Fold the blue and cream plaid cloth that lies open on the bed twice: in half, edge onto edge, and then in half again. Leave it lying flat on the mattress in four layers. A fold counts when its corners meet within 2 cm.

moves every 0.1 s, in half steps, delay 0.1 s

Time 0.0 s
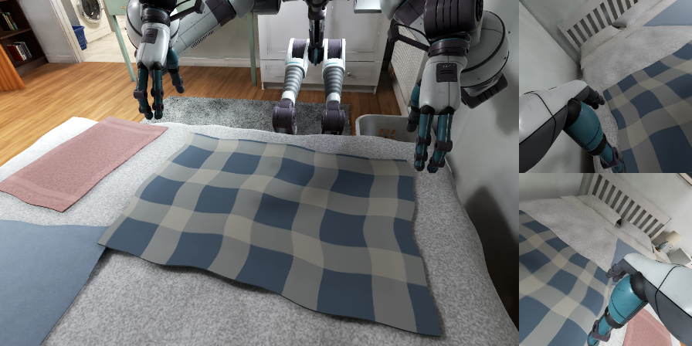C539 R442578424500600499478499403119t521486652i530630654m506630655e401588534 L583592382500600500522500598119t522514652i530370654m506370654e665599467

hold
Le488512501
Le468530504
Le454542504
Le446544505
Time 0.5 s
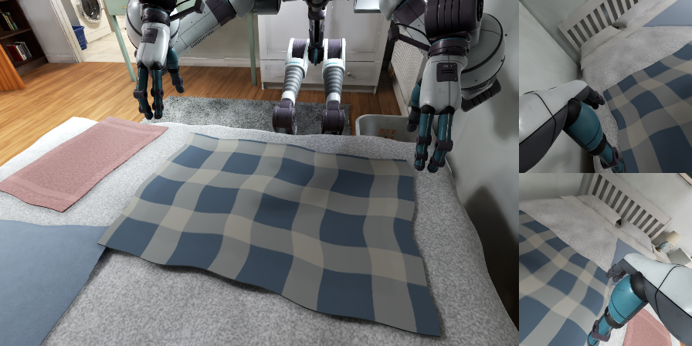C539 R442578424500600499478499403119t521486652i530630654m506630655e401588534 L583592382499600500522500597119t522514652i530370654m506370654e660605467

Le445542503
Le445538503
hold
Le484508499
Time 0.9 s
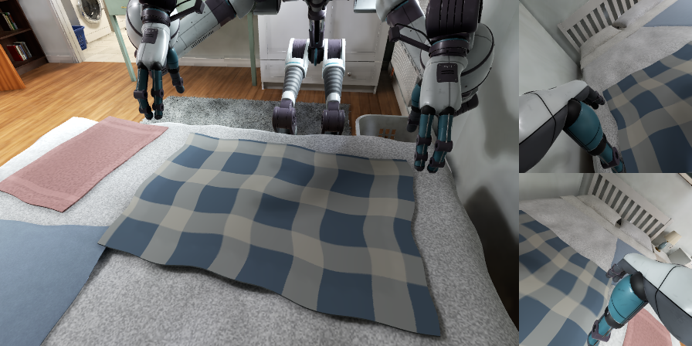C539 R442578424500600499478499403119t521486652i530630654m506630655e401588534 L583592382499600500522500598119t522514652i530370654m506370654e650612468

hold
R500500500
hold
hold
R501514514t500503501i500497501m500497500 L502510513t500497501i500503501m500503500
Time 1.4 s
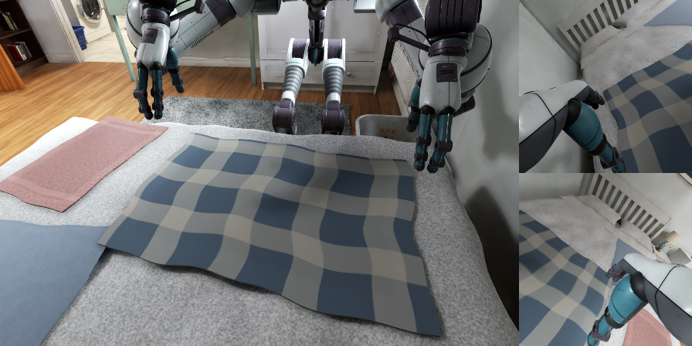C539 R442578424500600499478499403119t521486652i530630654m506630655e401588534 L583592382500600500522500598119t522514652i530370654m506370654e649613468

R501532532t500506501i500494501m500493500 L506522525t500494501i500506501m500507500
R500546547t500509501i500491501m500490500 L510532540t500491501i500509501m500510500
R500554557t500511501i500490500m500489500 L513536548500502500500t500490500i500510500m500511500
R501562569500502500500t500510500i500490500m500489500 L515542558t500490500i500510500m500510500
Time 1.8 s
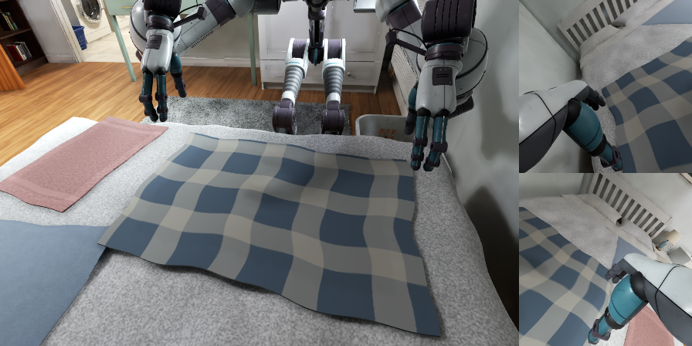C539 R442586432500600499478499403107t522494653i530621655m506622654e399590547 L584597388500600500522500597107t522506653i530379655m506378654e653617476

R501568576t500508501i500497501m500498500 L516544563500502500500t500492501i500504501m500503500
R500568577503504500500t500499500i500501500m500499500 L516546565502502499500t500499500i500499500m500501500
R500568574t500500499i500498500m500498500e481474603 L516544563502504499500t500499500i500501500m500502500
R501566572t500501499i500499499e480458601 L515544558t500490500i500505500m500504500
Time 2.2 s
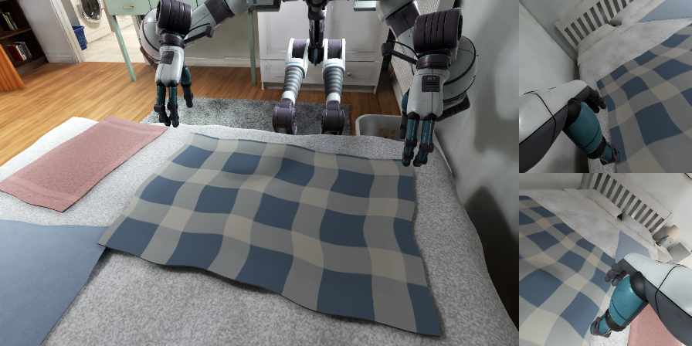C539 R442600448500600499475499403095t522501654i530617655m506617654e395589570 L588606402500600500524500597094t522498654i530384655m506384654e661623490

R501564569502502499500i500498500e472430597 L515544558502502499500t499500500i500498500m500501500
R501564562502504499500t500509501i500496500m500496500e475426581 L515546551502502499500t499501500i500500499m500501500
R502562553t499500500i500499500m500499500e487448567 L512546543i500500499
R501556542t500499500m500501500 L510544534502502499500
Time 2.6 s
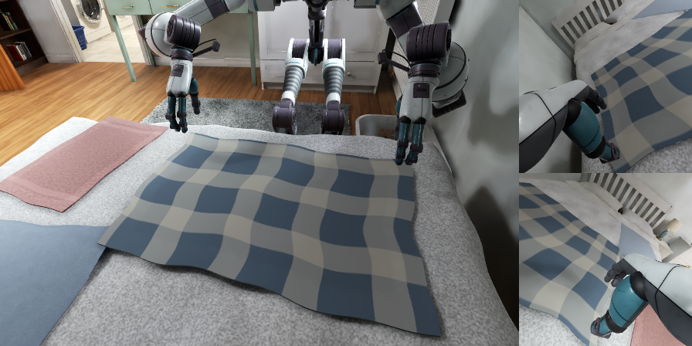C539 R442614462500600500474500404086t522506653i530612655m506612654e391576588 L591616413500600500526500597091t521497654i530385655m506386654e667627505

R499548533m500502500 L507538527i500501500
R499540523 L503534518
R499532513 L503528510500500500500
R499520506 L502518506
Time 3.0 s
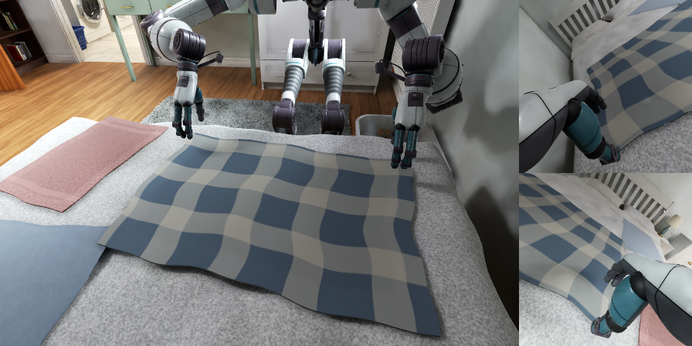C539 R443624468500600500474500404090t521503653i530613655m506613654e392575595 L592624418500600500527500596090t521497654i530387654m506387654e669629513

hold
R501500502
hold
R500500500
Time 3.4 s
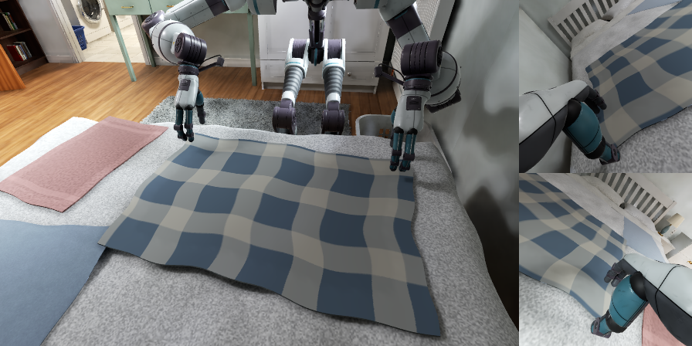C539 R443625468500600500474500404090t521503653i530613655m506613654e392576595 L593625419500600500527500596090t521497654i530387654m506387654e669629514

R499506498 L500506500
R500516500 L499516498
R500520500 L499522498
R500522500 L500522500
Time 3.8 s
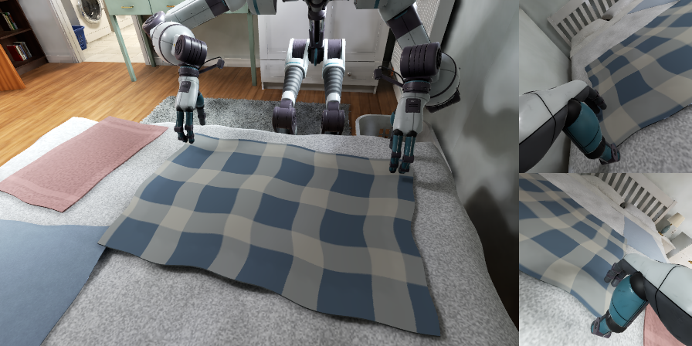C539 R443628468500600500474500404090t521503653i530613655m506613654e393577596 L592628419500600500527500596090t521497654i530387654m506387654e669630515

R500518500 L500516500
R500510500 L500512500
R500506500 L500508500
R500506500 L500506500
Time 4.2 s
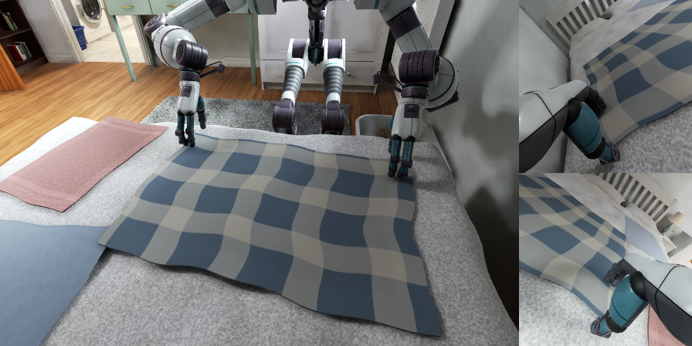C539 R442631468500600500474500404090t521503653i530613655m506613654e394579596 L592631419500600500527500596090t521497654i530387654m506387654e669630517

R500506500 L500506500
R500506500 L500506500
R500506500 L500506500
R500506500t500501500m500499500 L500506500t500501500i500501500m500501500
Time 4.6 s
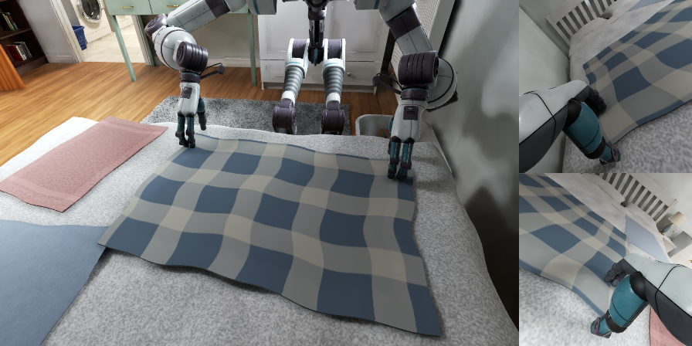C539 R442632468500600500474500404090t521503653i530613655m506613654e394580596 L592632419500600500527500596090t521497654i530387654m506387654e669630518

R500506500t500505500i500497500m500496500 L500506500t500497500i500505500m500504500
Ri500496500m500495500 Li500506500m500505500
Rt500505500i500496500m500495500 Li500506500m500505500
Rt500505500i500495500m500495500 Lt500496500i500506500m500505500
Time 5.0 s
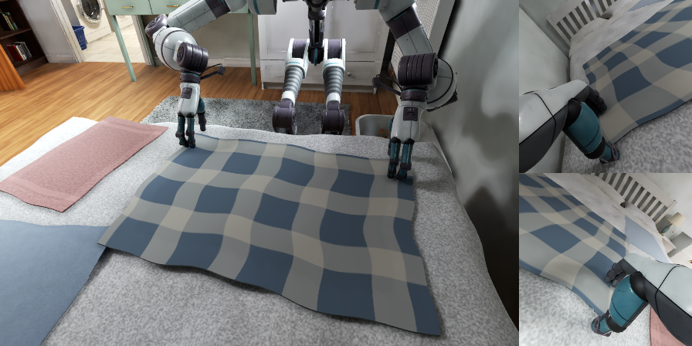C539 R442632468500600499474499404083t522508653i530611655m506611654e395580597 L592633419500600500527500596084t521495653i530392654m506390654e669630518

Rt500505500i500495500m500495500 Li500506500m500505500
Rt500504500i500495500m500495500 Lt500496500i500505500m500505500
Rt500504500i500495500m500495500 Lt500497500i500505500m500505500
Rt500504500i500495500m500495500 Lt500496500i500505500m500505500
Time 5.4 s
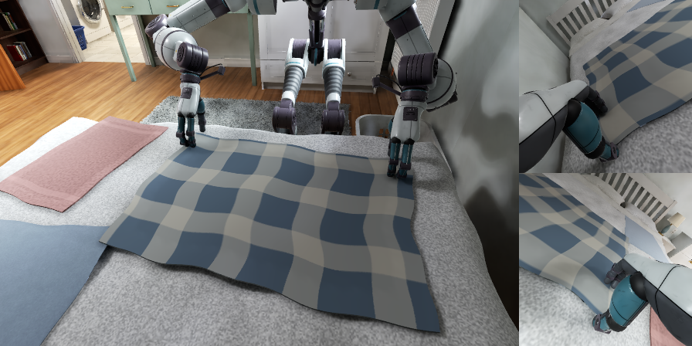C539 R442632468500600499474499404074t522512653i530607655m506607654e395580597 L592633419500600499527500596075t521491653i530398654m506394654e670630518

Rt500504500i500495500m500495500 Li500505500m500505500
Rt500504500i500495500m500495500 Lt500496500i500505500m500505500
Ri500495500m500495500 L500504500t500496500i500505500m500505500
R501506502t500503500i500495500m500495500 L500506500t500496500i500505500m500505500
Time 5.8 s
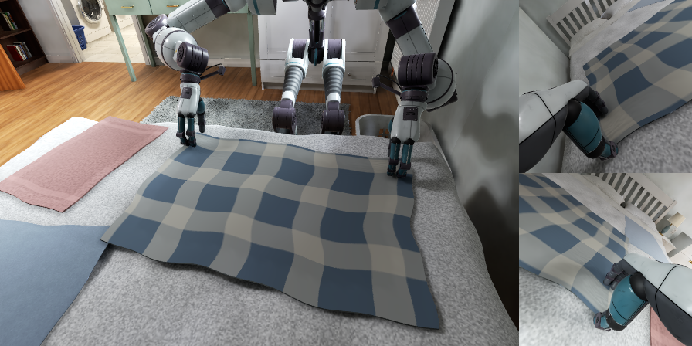C539 R442632468500600499474499404065t522517653i530603654m506602654e395580597 L592633419500600499527500596066t521487653i530403655m506399654e669630518

Rt499503500i500495500m500495500 Lt500496500i500505500
Rt500503500i500495500m500495500 Lt500496500i500505500m500504501
R500506503503500500500t500503500i500495500m500495500 L501506502t500496500i500505500m500504501
R500508503t500503500i500495500m500495500 Lt500496500i500505500m500504501
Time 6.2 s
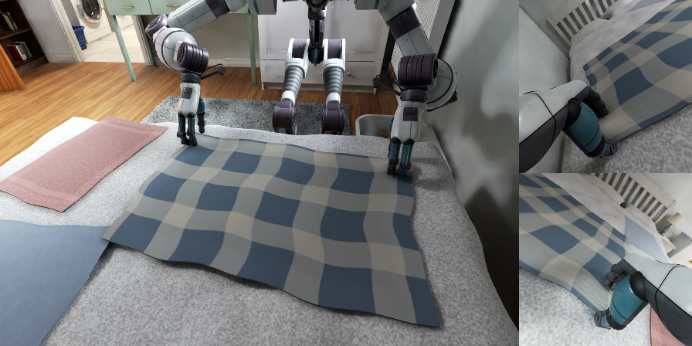C539 R443632468500600499474499404059t522520653i530599655m506598654e395580597 L592633419500600499527501596058t521483653i530407655m506403654e670630519

Rt500504500i500495500m500495500 L501508502t500495500i500505500m500505500
Ri500495500m500495500 Lt500495500i500505500m500505500
R498506501t500504500i500495500m500495500 Lt500495500i500506500m500505500
Ri500495500m500495500 Lt500495500i500506500m500505500
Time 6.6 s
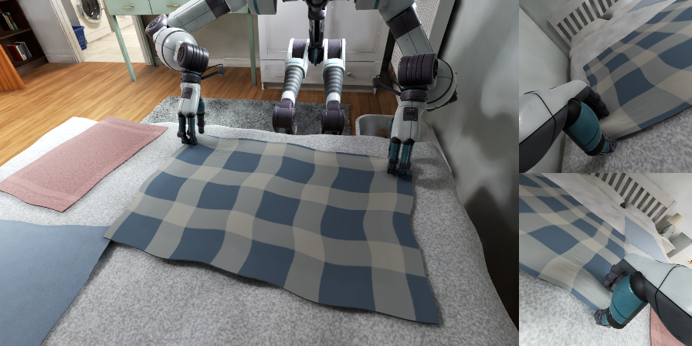C539 R442632468500600499474499404051t522523653i530595655m506594654e395580597 L593633419500600499527501596048t521478654i530411655m506407654e670630519

Rt500504500i500495500m500495500 Lt500495500i500506500m500505500
R501508502t500504500i500495500m500495500 Lt500495499i500507499m500505500
Ri500495500m500495500 Lt500495499i500507499m500505500
Rt500504500i500495500m500495500 L498506501t500495500i500507500
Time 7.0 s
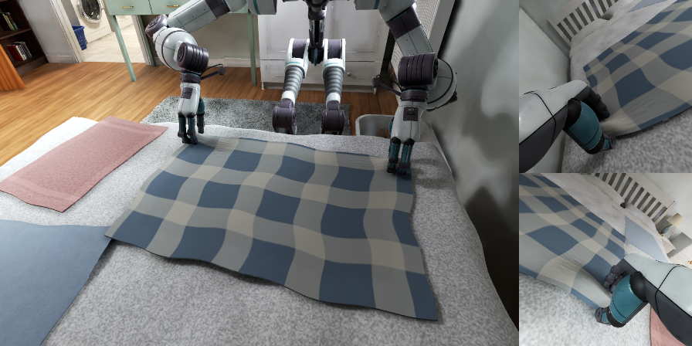C539 R443632468500600499474499404043t522527653i530591655m506589654e395580597 L593633419500600499527501596037t522472653i530417655m506413654e670630519

Rt500504500i500495500m500495500 L498506501i500505500m500504500
Rt500504500i500495500m500495500 Lt500497501i500505500m500504501
R500506503t500505500i500495500m500495500 L501508502t500496500i500507499m500504500
Rt500505500i500495500m500495500 Lt499495500m500504501
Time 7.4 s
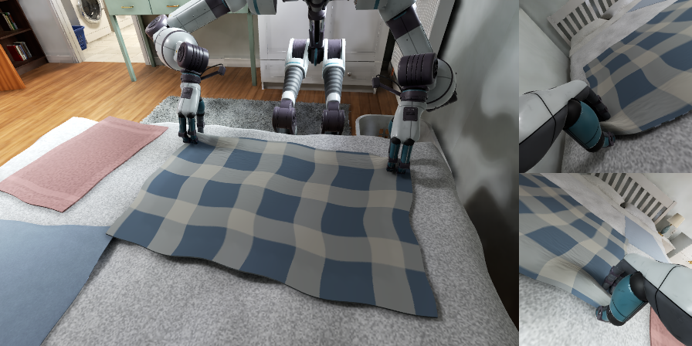C539 R443632468500600499474499404035t522530654i530587655m506585655e395580597 L592633419500600499527501596028t522468654i530422655m506418654e669630519

R498508501t500505500i500495500m500495500 Lt499494499i500507499m500505500
Rt500505500i500495500m500495500 Lt499495500i500506500
Rt500505500i500495500m500495500 Lt500495500i500505500m499505500
Rt500506500i500495500m500495500 Lt500496500i500506500m499504500
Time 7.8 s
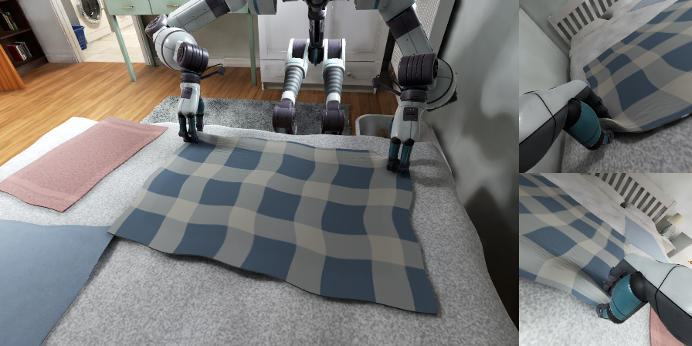C539 R442632468500600499474499404025t522535654i530582655m506580655e395580596 L592633419500600499527501596017t521462653i530427655m506423654e670630519

Rt500506500i500495500m500494500 Lt500495500i500507500m500504501
Rt500507500i500495500m500494500 Lt500495499i500507499m500504500
Rt500507499i500495500m500494500 Lt500495500i500501499m500505500
Rt500507499i500494500m500494499 L500508500t500494500m500505500
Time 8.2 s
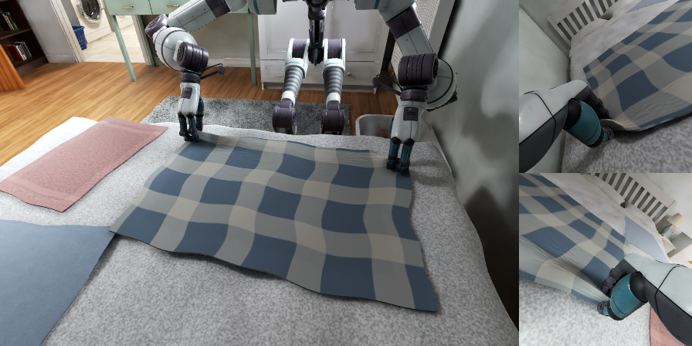C539 R442632468500600499474499404014t522540654i530576655m506574655e395580596 L592633419500600499527501596010t522459654i530431655m506428654e669630519

R500508503t500507499i500495500m500494499 Lt500499500m500505500
R500506503i500494500m500494500 Lt500490497i500508498m500503499
Rt500506500i500500499 Lt502478493i499516495m500507497
R500508500t500502499i500500499m500494499 Lt503467487i499523491m501510495
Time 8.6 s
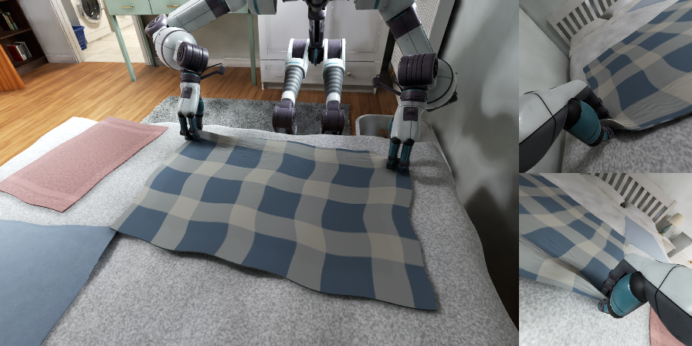C539 R442632468500600499474499404008t521543654i530573655m506569655e394580596 L592633419500600499527500596007t522458654i530433655m506429654e669630518

Rm500493499 L501506502t503467486i499522490m501510495
Rt501511496i500492498m500496498 Lt503467486m501510495
Rt502524492i499485496m500494496
R500508503t504535486i499479492m500491494 L502508499i499521491
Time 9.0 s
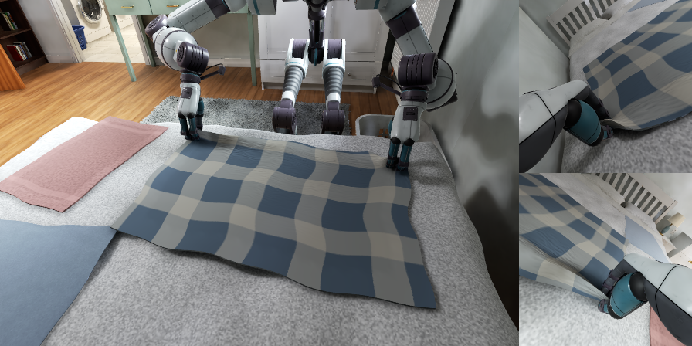C539 R443632468500600500474499404005t521544653i530571654m506567654e395580596 L592633419500600500527500596004t521456653i529434654m506430654e670630518

Rt504534486i499480492 L502508499
hold
Li500522491m500510496
hold
hold
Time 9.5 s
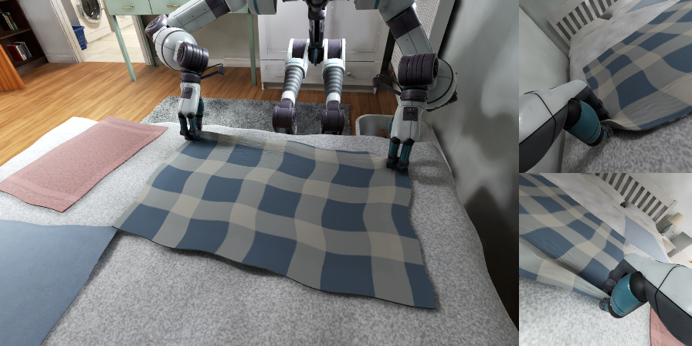C539 R443632468500600499474499404003t520546653i529570654m505568654e395580596 L593633419500600500527500596004t523457653i532435655m506431654e670630518

Lt503466486m501511495
hold
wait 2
R496492488 L496494488
R492476476 L493478473
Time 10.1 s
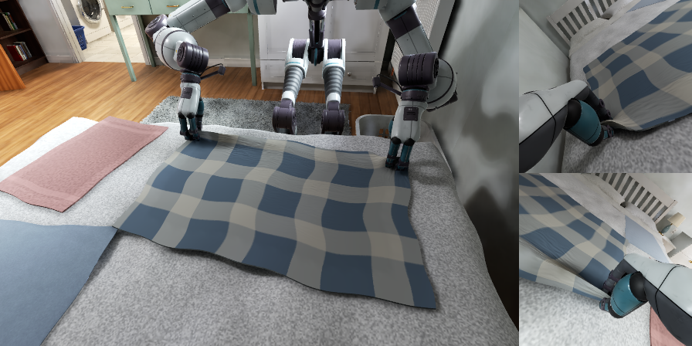C539 R442631467500600500474500404003t520546653i529570654m505568654e394580595 L592632418500600500527500596003t523457654i533435655m507432654e669630517

R488460459 L491460457
R487452455 L491450454i496521490
R492466469 L493466470
L498488487
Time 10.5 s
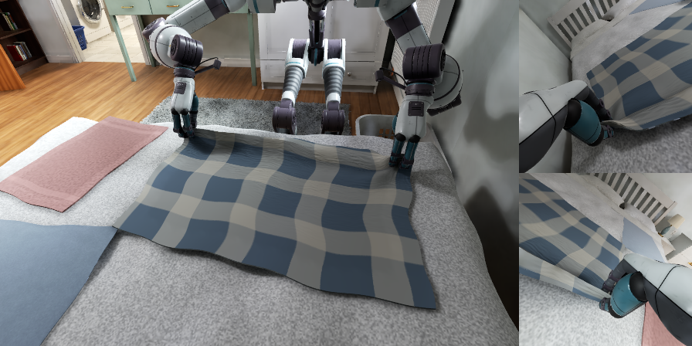C539 R440623460500600500474500404003t520546653i529570654m505568655e393582587 L590624410500600500527500596003t522457654i530435655m507432654e666628505

hold
hold
L501502502
R499500498
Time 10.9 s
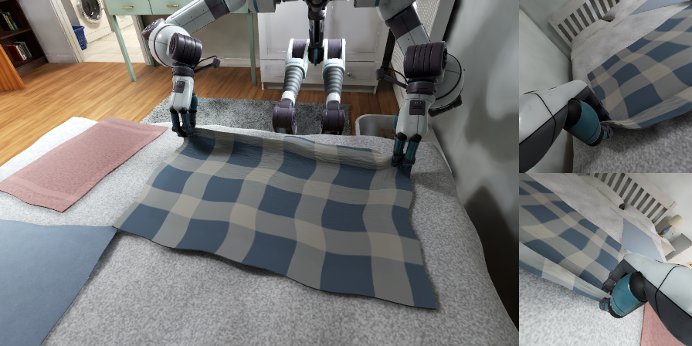C539 R440623459500600500474500404003t520546653i529570654m505568655e393582587 L590624410500600500527500596003t522457653i529435655m507432654e665628505

L500500500500500500500
hold
hold
R497484485500502500500 L498484484
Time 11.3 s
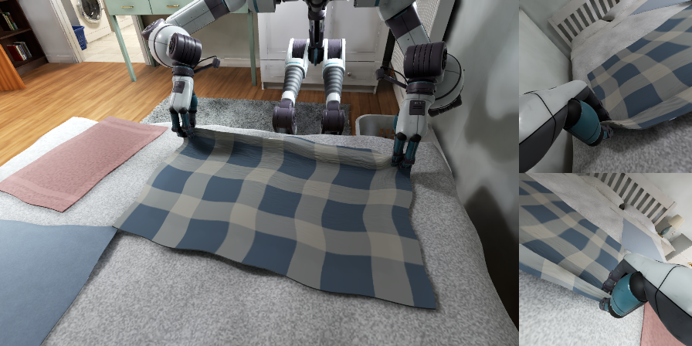C539 R440623459500600500474500404003t520546653i529570654m505568655e393582587 L590624410500600500527500596003t522457653i529435655m507433654e665628505

R492468469497502500500 L495468469
R489464461 L493464460
R489466461 L492466459
R485460446500502500500 L489458444
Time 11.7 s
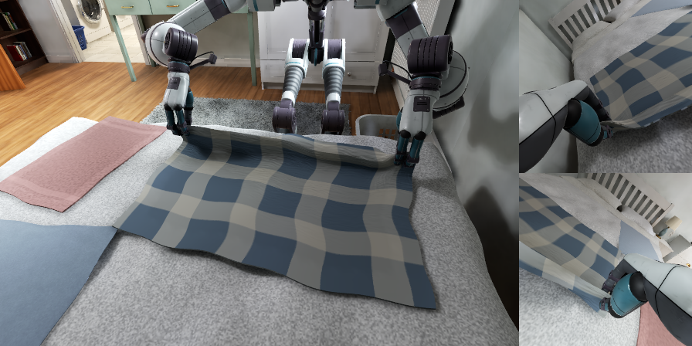C539 R439616452500600499473499404003t520546653i529570654m505568655e394584579 L589617402500600500527500596003t522457653i529435655m507433654e662626496

R481454430 L483454426498502501500
R478458419 L480456413
R477464415500502500500 L481462410
R478474412 L480470408499502498500
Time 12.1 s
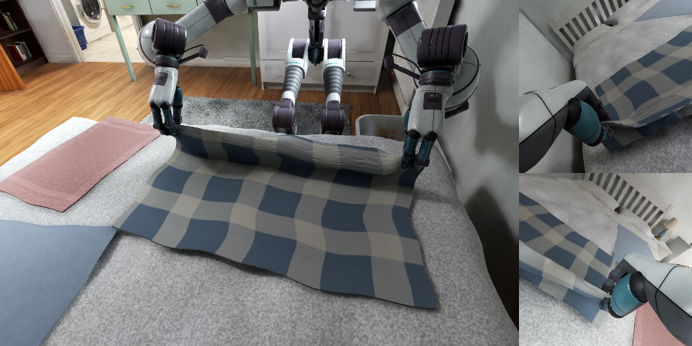C539 R434607436500600500472500404003t520546653i529570654m505568655e396590561 L585608385500600500528500596003t522457653i529435655m507433654e654620479

R476484411498502501500 L479482404
R474498410498502501500 L478496402497502500500
R475508412498504501500 L478506402498502501500
R476522413 L480520405498502501500
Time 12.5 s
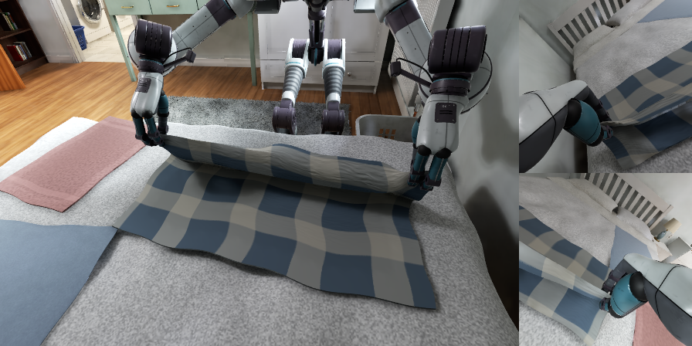C539 R430606417500600500470500405003t520546653i529570654m505568655e402594543 L580606365500600501529499596003t522457654i529435655m507432654e645613466

R477536415498502501500 L481532407497502500500
R476548421e526512448 L482546414
R478556427498502501500 L485552422497502500500i500522490
R481556440 L487556435
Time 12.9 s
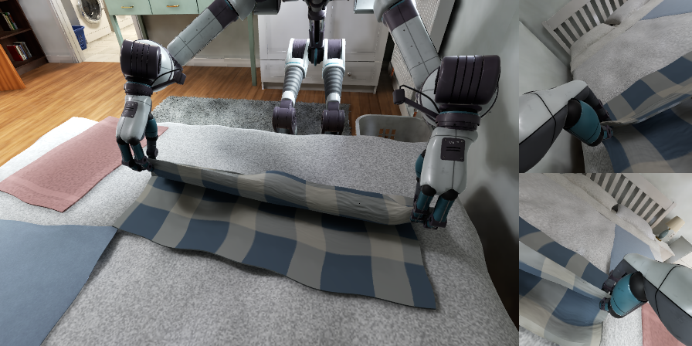C539 R425614399501600501469501405003t520546653i529570654m505568655e408597530 L575615347500600502531499595003t522457654i529435655m507432654e636609459

R483554450 L490554446
R486548461 L491548457
R489542471 L495540466
R492534479 L498532477
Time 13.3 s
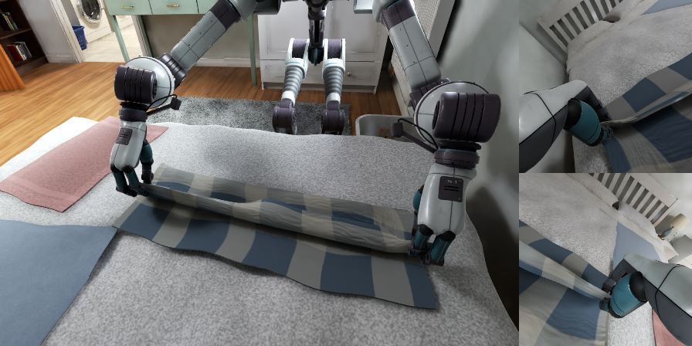C539 R423624390501600500469500405003t520546653i529570654m505569655e413600525 L573625337500600501531499595003t521457654i528435655m507433654e631608457

R492528486 L500524483
L500516490
R496508501
hold
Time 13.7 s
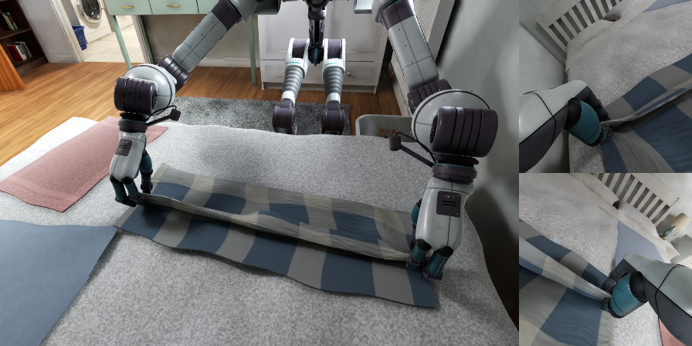C539 R422628388500600500469500405003t520546653i529570654m505569655e414601524 L572628335499600501531500595003t521457654i528435655m507433654e629608456

hold
hold
R500500500 L500500500500500500500
R500500500 L500500500
hold
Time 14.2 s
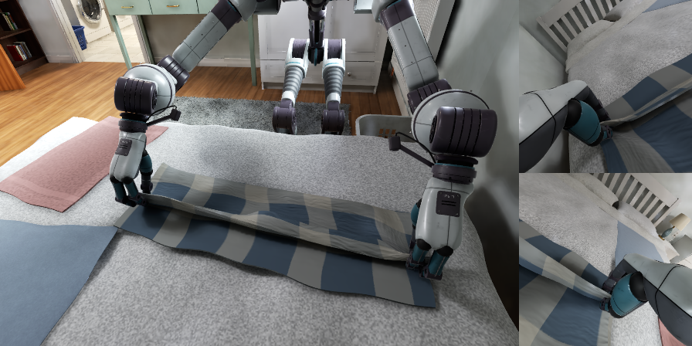C539 R423627387500600500469500405003t520546653i529570654m505569655e414601523 L572628335499600500531500595003t521457654i528435655m507433654e629608456

hold
hold
R500500500 L500500500500500500500
hold
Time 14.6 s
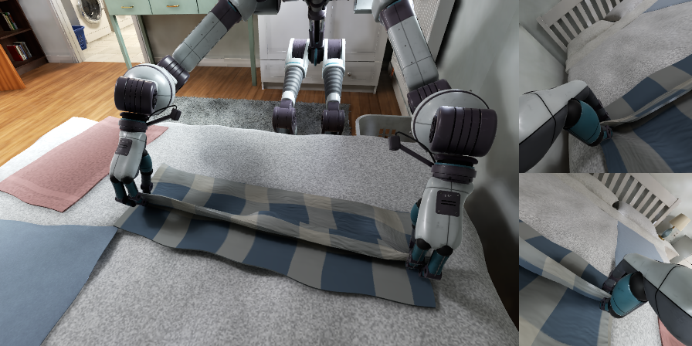C539 R423627387500600500469500405003t520546653i529570654m505569655e414601523 L572628335499600500531500595003t521457654i528435655m507433654e629608456

hold
hold
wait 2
R498502501t505528489i500484494m501491496 L503502500t504469488i501519492m500506497
R495504504t503508496i500500498m501505499 L506502498499500498500t502489496i502500498m499492500
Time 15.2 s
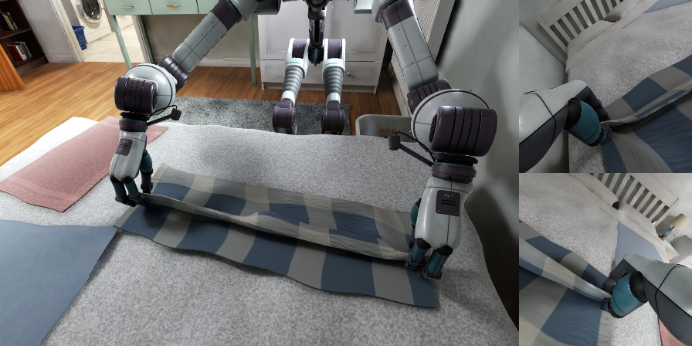C539 R423627387500600500469500405003t520546653i529570654m505569655e414601523 L572628335499600500531500595003t521457654i529435655m507433654e629608456

R495504504t502482501i501520501m501522500 L507502500t500515500i501474502m499482501
R497502502t501471501i500527501m501528500 L504502499t499526500i499473500m499477500
Rt500467501i500528501m500524500 Lt499530500i499475499m500481500
Rt500482500i500514500m500512500 Lt500517500i500485498m500484500
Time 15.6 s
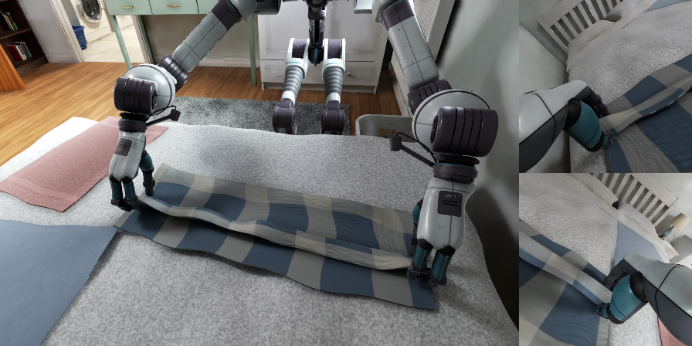C539 R422628388500600500469500405052t521522654i530595655m506595655e414601524 L573628335500600500531500595048t521478654i530409655m506411654e630609457

Rt500495499i500504499 Lt500505499i500492499
Rt500501500i500499500 Lt500499500i500497500
hold
Ri500499500m500499500
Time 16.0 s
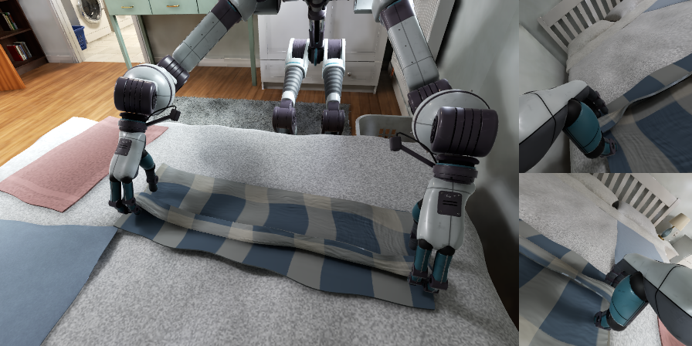C539 R422628388500600500469500405061t521517653i530599655m506599655e414601524 L573628335500600500531500595061t521483653i530402654m506402654e630609457

hold
R500498500
L500498500
R500496500 L500496500
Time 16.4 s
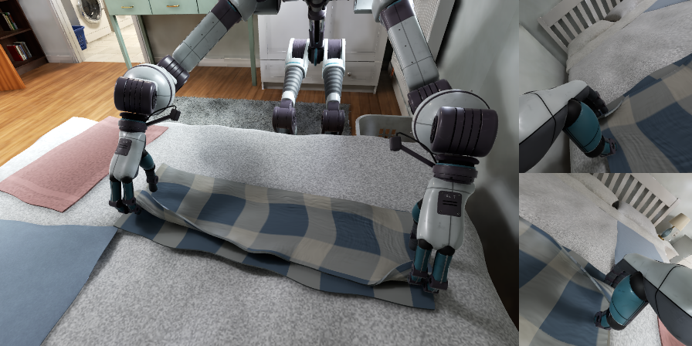C539 R422627388500600500469500405060t521518653i530598654m506598655e414601524 L573628335500600500531500595060t521483653i530402654m506402654e630608457

R500494500 L500494500
R500490500 L500490500
R500486500 L500486500
R500480500 L501480502
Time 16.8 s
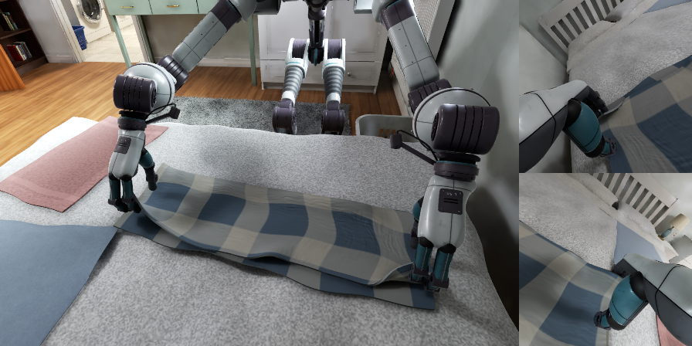C539 R422625388500600500469500405060t521518653i530598654m506598655e414600524 L573626335500600500531500595060t521483653i530402654m506402654e630608456

R500472500 L501472502
R500460500 L500460500
R500446500 L500448500
R500436500 L500436500
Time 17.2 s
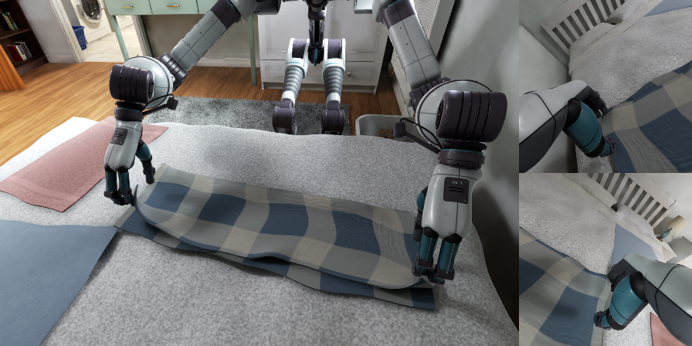C539 R422617388500600500469500405060t521518653i530598654m506598655e413598522 L573618335500600500531500595060t521483653i530402654m506402654e630605454

R513438498500498500500t500497500i500503500m500503500 L500436500500504500500t500503500i500497500m500497500
R536450496500492500500t500494500i500507500m500507500 L500448500499508498500t500506500i500494500m500494500
R565464494503484500500t500490500i500510500m500510500 L502460499497516500500t500509500i500490500m500491500
R586468492503476500500t500489500i500511500m500511500 L500468497497524500500t500511500i500489500m500489500
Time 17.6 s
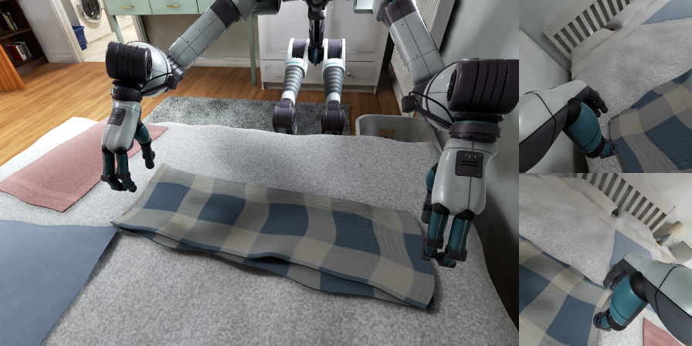C539 R430606387500600500474500403071t521512653i530604655m506604655e413595517 L573606335500600498537501593071t521488653i530396655m506396654e630600451

R594474493503470500500t500490500i500509500m500509500e513492471 L503470498494530499500t500510500i500491500m500490500
R592480494500466500500 L503474498494534499500m500494500
R590484494502464499500 L504482499494534499500
R591490492502464499500 L503486498494534499500i500499500
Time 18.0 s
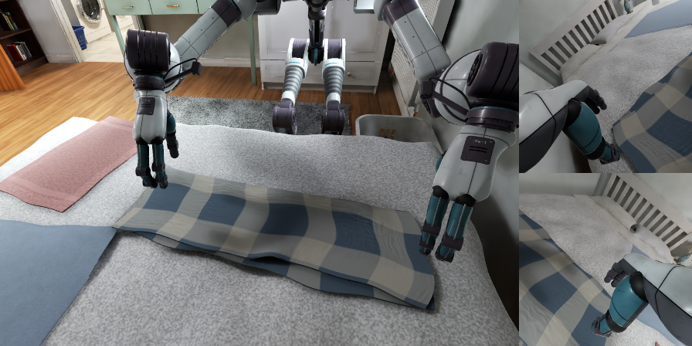C539 R450601386499600501499501400090t521503653i530613655m506613655e417594511 L574600334501600494558504581089t521497653i530388655m506387654e633597449

R588490492502466499500 L503488498494534499500
R590492494502466499500 L503488498494534499500
R587492493502466499500 L503490498494534499500
R588494492502466499500 L503492498494534499500
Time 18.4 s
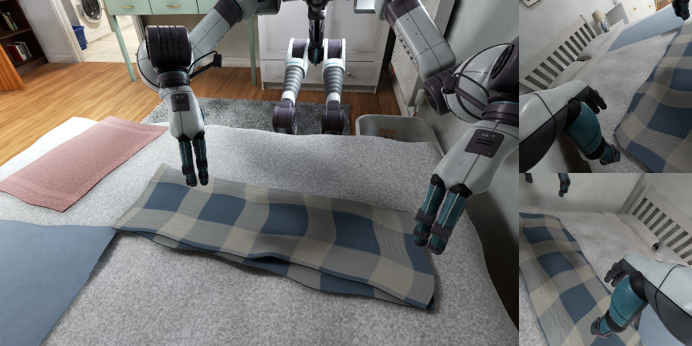C539 R469599385498600501524502403090t521502653i530613655m506613655e422594503 L574598334500599489577507564090t521498653i530387655m506387654e635593447

R588496492502466499500 L505492496494534499500
R590498494502466499500 L504494499494534499500
R588498492502466499500 L504494499496534498500
R590498491500464500500 L503494498496534498500
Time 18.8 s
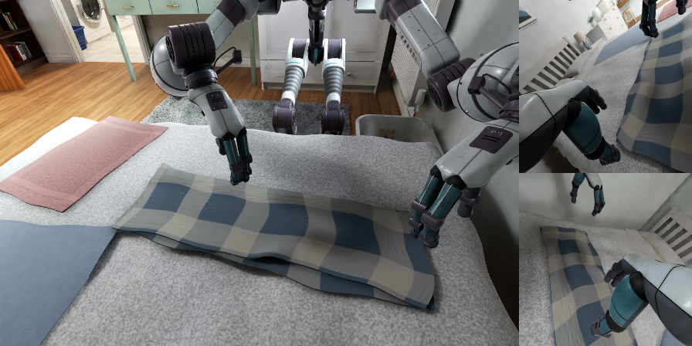C539 R488599383498600502548503412090t521502653i530613655m506613655e430594495 L575597333498599485591508541090t521498653i530387655m506387654e635589445

R592498490500466500500e538490457 L502494496494534499500
R594500490502466499500 L504498499494534499500
R597500491502466499500 L504498499494534499500
R599500489502466499500 L505498496496534498500
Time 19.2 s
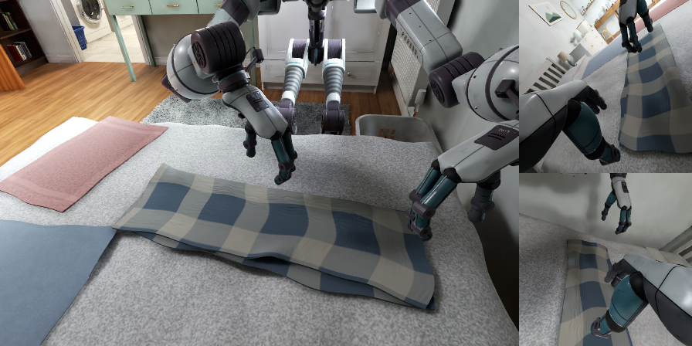C539 R508599381497600502569504428090t521502653i530613655m506613655e440592485 L575596333494598482598509516090t521498653i530387655m506387654e634584442

R601502488500466500500 L505498496496532498500
R599504487500468500500 L505498496494532499500
R601504485500470500500 L503502498494530499500
R601504485502472499500 L503502498496528498500
